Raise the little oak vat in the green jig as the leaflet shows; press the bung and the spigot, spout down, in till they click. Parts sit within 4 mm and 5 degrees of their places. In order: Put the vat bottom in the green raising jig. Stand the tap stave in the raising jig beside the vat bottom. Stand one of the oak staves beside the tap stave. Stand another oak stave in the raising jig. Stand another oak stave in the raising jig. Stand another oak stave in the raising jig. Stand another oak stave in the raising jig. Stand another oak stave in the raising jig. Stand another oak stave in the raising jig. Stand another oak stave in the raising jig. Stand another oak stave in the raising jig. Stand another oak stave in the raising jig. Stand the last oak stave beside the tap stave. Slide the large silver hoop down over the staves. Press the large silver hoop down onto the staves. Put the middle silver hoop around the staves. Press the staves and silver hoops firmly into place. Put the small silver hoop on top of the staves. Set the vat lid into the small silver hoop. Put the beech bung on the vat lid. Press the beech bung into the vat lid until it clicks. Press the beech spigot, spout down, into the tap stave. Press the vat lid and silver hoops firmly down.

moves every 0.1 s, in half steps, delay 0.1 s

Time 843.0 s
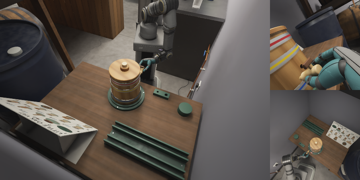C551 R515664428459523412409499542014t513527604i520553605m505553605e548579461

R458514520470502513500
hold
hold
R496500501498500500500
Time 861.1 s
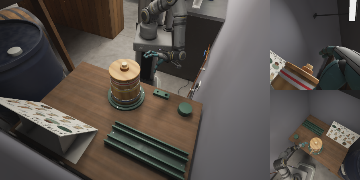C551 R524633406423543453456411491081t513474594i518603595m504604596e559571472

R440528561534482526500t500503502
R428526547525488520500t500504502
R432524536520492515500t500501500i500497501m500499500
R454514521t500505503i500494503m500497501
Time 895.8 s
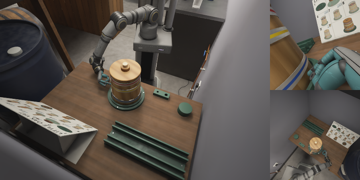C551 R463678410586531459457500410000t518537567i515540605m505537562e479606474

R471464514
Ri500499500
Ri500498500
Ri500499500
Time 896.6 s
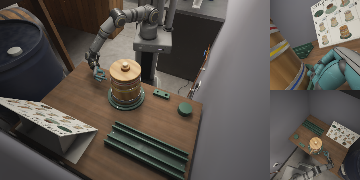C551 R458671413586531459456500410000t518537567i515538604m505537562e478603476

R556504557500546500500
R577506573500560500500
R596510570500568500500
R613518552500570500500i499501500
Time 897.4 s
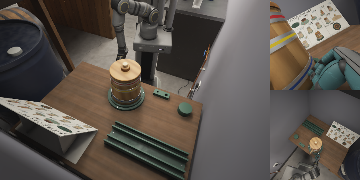C551 R484675426543530415411500455000t518537567i514540604m505537562e483586479

hold
hold
hold
hold
R502514490
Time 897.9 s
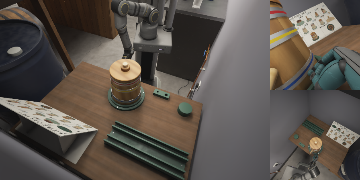C551 R487676427536531412408500462000t518537567i514540604m505537562e483588477

R501526484
R501528478
R501520480
R503510482
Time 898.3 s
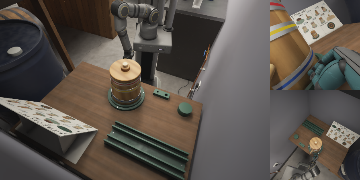C551 R488680424536531412408500462000t518537567i514540604m505537562e482591476

R503504484
R502498488
R501494492i499503501
R501490494i499503501
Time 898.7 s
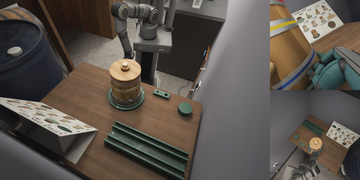C551 R488681422536531412407500462000t518537567i515539604m505537562e483592475

R501488494
R501486492500500500500
R501486492
hold
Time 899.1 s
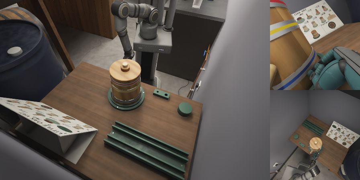C551 R488679422536531412407501462000t518537567i515539604m505537562e483590475

Ri499504502
R501492492
Ri500503501
Ri500502500
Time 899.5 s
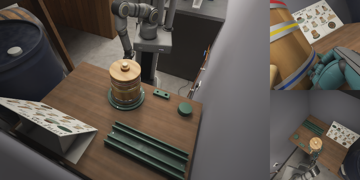C551 R488679422536531412407501462000t518537567i515540604m505537562e483590476

hold
hold
hold
R503492492
R503490492
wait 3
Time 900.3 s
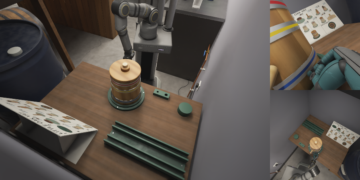C551 R488678422536531412407501462000t518537567i515538604m505537562e483589476

R501496494
R501498494
R501500496
R503500496
R503502496
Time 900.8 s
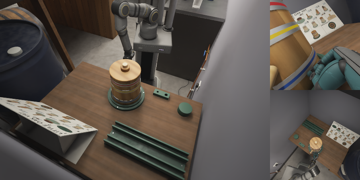C551 R488679422536531412407501462000t518537568i515538604m505537562e483589476

R502504498i499504501
R500506502
R498504510
R496502515
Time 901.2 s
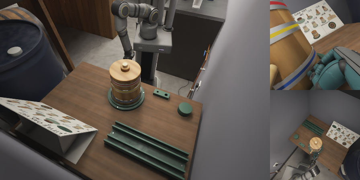C551 R488679422536531412407500462000t518537568i515538604m505537562e483590475

R493496521i500502501
R481482527500496500500i500501500
R471468532500490500500i500501501
R463456539500486500500
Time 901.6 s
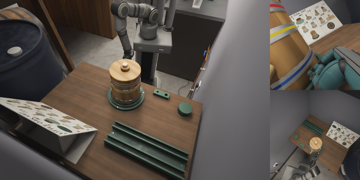C551 R487679425537531412408500462000t518537567i515539604m505537562e482590477

R459452540500486500500
R459452540500486500500
R464456535500488500500
R474470524
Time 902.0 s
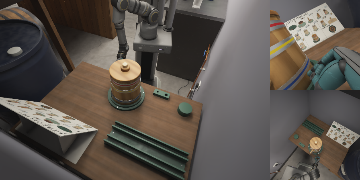C551 R480670433544531416411500454000t518537567i515539604m505537562e483580484

hold
R495494503500498500500
hold
hold
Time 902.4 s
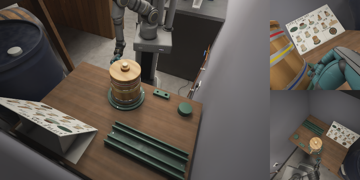C551 R477668435546531417412500452000t518537567i515539604m505537562e484578485

hold
Rt500501502i499504502m500500501
Rt499499515i499515504m499501510
Rt497484532i500533504m499512529
Rt496460534i503537501m499531539
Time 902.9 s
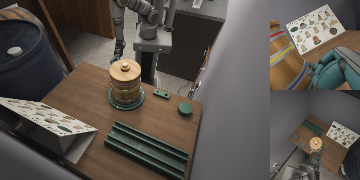C551 R477667435546531417413500451000t517537571i514543606m505536565e484578485

Rt496457522i504531498m501548531
Rt498468506i505521496m501543514
Rt499484498i504512497m501522502
Rt500493498m501510499
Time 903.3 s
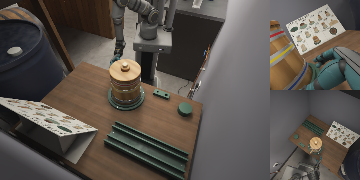C551 R477667435546531417413500451073t513497605i518583606m505579606e484578485

hold
R498492500499498504500t500506500i500497500m500496500
R498466498499490518500t500512501i500490501m500488500
R498436498496480536500t500515501i500487501m500487501
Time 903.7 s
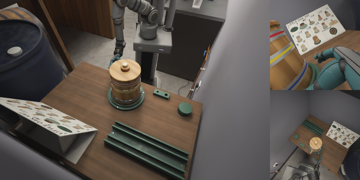C551 R477667435546531417413500451081t513492604i520588605m506588605e484578486

R499406496496470552500t500514500i500488500m500487500
R500386498496464562500t500512500i500489500m500488500
R500376498496460566500t500511500i500490500m500488500
R500374498495460568500t500511500i500489500m500488500
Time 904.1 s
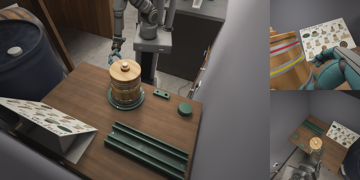C551 R477654435549542423423478439051t513509604i520572606m505571605e491567489

R501374496495460570500t500510500i500488500m500488500
R503376496495460570500t500509500i500489500m500495500
R506376491495460570500t500503500i500494500m500495500
R509380483495460568500t500503500i500496500
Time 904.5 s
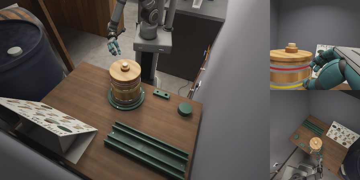C551 R477634435544560433454451426025t513520605i520558606m505558605e506555498

R514392464494464562500i500497499
R519404446495466556500t500508498i499495498m500496498
R525414431496470552500t500502499i500499499m500498499
R526420427496472550500t500500501i500502500m500500501
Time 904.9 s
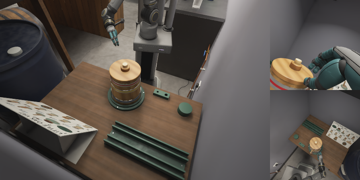C551 R479616430533573440492439421018t513524604i520553605m505554605e517550505

R525430431495474544500t500498501m500502501
R521442443496478536500
R514462462496486524500i500500501
R507480481498494512500
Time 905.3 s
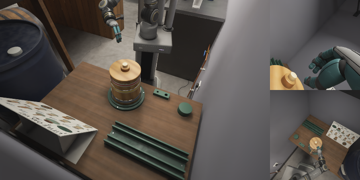C551 R483604419522579443520439423018t513524605i520555605m505555605e521549506

hold
hold
Rt500499500
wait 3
R498502500
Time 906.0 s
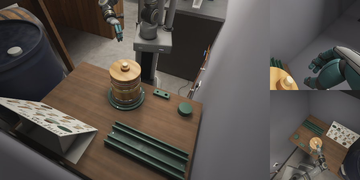C551 R484601417520580443526440425019t513524604i520554606m505555605e521549506

hold
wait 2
R500500498
R501498496498500500500
R502492490496500499500
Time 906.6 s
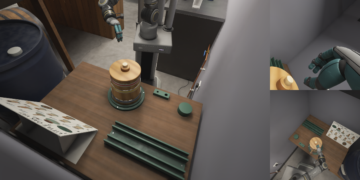C551 R484602417520580443526439425019t513524604i520554606m505555605e521549506

R505482483490502500500
R508470475484504501500
R511460467476506500500
R512450461471506502500
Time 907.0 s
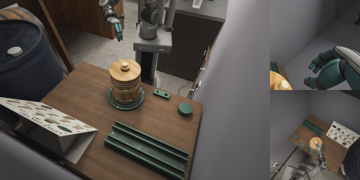C551 R484598414519576438525435428019t513524604i520554606m505555605e522549506

R513440456465510501500
R514430452462512500500
R516422450458516499500
R516416452454520497500
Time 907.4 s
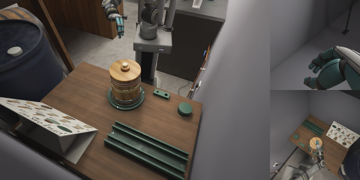C551 R487586405514560421521420443019t513524604i520554606m505555605e523549507

R513412456454524495500
R511410459453528492500
R508412463455532491500
R505418468457536487500
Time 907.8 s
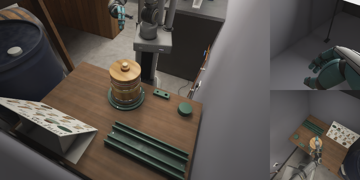C551 R489572398504540408512409461019t513524604i520554606m505555605e525548507

R502428476462540484500
R501440484469542479500
R496454489475546476500e523500508
R483468495482550475500e522500503
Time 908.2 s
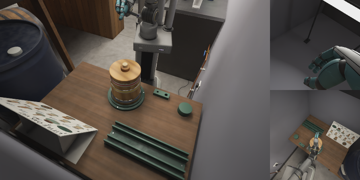C551 R489558394483519403494402482019t513524604i520554606m505555605e529548509

R460484500489558478500
R434498506499566480500
R411514512511574482500
R398530518522576479500
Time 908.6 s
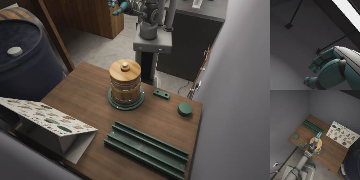C551 R479557395452520414478403490019t513524604i520554606m505555605e530548508

R399550522534574475500
R411568524543566470500
R431586523550556463500
R454596519555544458500
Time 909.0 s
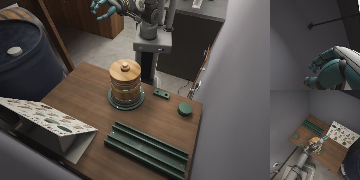C551 R464566399430540441461409484019t513524604i520554606m505555605e528548505

R477604515558530453500e475506480
R499604508561516449500
R517600505557504446500
R537594498553494448500
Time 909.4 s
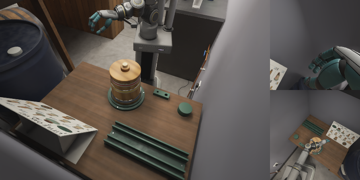C551 R461584403438573472436432466019t513524604i520554606m505555605e524549502

R552586492549484449500
R561574487542478450500
R566560482536472453500
R568546480527470456500
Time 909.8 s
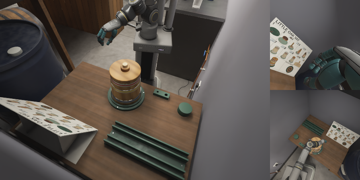C551 R470598402463593490424464445019t513524604i520554606m505555605e521550499

R568536480522468461500
R564526480516468464500
R560518481511470469500
R551512482508472475500
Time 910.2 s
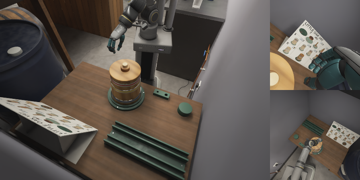C551 R482605399486599498430489429019t513524604i520554606m505555605e518551497

R543508485505476479500
R534504487503482482500e497502495
R524500492502486488500
R515500494
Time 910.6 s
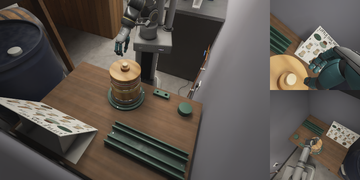C551 R490606397498600500440499420019t513524604i520554606m505555605e516552497

hold
hold
hold
R500514500t500499500i500501500m500501500
R498530498500500498500t500494500i500507500m500506500
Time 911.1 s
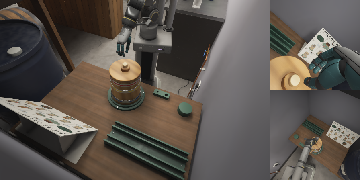C551 R491606396499600500442500419019t513524604i520554606m505555605e516552496

R498544498t500488500i500512500m500512500
R498548498t500484500i500516500m500516500
R498546498t500484500i500515500m500515500
R498544500
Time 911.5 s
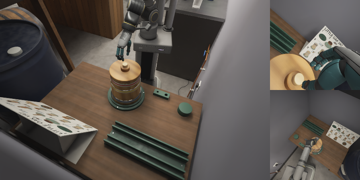C551 R491612396500600500442500419040t513514605i520565606m505566605e515553495

R498544500498500500500
R500546500
R500546498
R500546498
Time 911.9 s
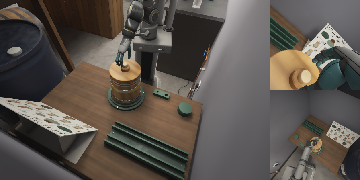C551 R491621396500600500442500419060t513503605i520575606m506575605e514553494

R498544500
R498540500
R500528500
hold
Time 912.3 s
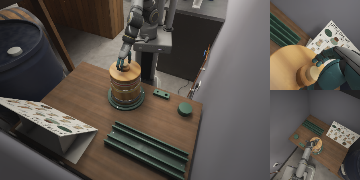C551 R491627396501600500442500419060t513503605i520575606m506575605e513554492

hold
Rt500502500i500499500m500497500
Rt500508500i500494500m500492500
Rt500512500i500490500m500488500
